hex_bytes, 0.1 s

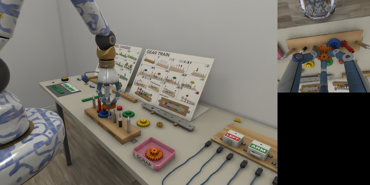R -122 311 676, 0 100 0, -6 0 100, 23, tips 0 -19 146, 17 10 146, -17 10 147. Base. Camera 415, 0 37 93, 100 -1 0

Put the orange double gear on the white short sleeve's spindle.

7FF80281F800800800F05800800800800800800800800800800800800
